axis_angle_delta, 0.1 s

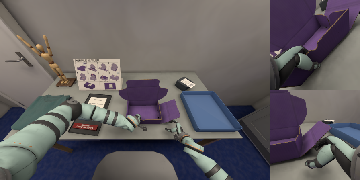R 342 -230 51, 43 58 -70, 83 -55 5, 46, tips 13 10 104, 17 68 106, 4 68 105. L 371 -31 22, -10 -16 -98, -98 17 8, 0, tips 14 -34 105, 16 -44 105, 4 -43 105. Base. Head 0 45. Camera 98 -2 685, 67 0 -74, 0 -100 0

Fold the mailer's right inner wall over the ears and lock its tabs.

right position: 0.4 0.1 1.3; rotation: -0.55 -0.16 0.82 9.1; gripper: 4.6; thumb: 0.0 0.0 0.0; index: 0.0 0.1 0.0; middle: 0.0 0.0 0.0
left position: -0.3 0.1 -1.4; rotation: -0.16 -0.99 0.03 1.5; gripper: 0.1; thumb: 0.3 -2.9 -1.6; index: 0.0 1.6 -0.8; middle: 0.0 1.0 -0.5
base: 0.0 0.0 0.0
head: -0.1 0.1
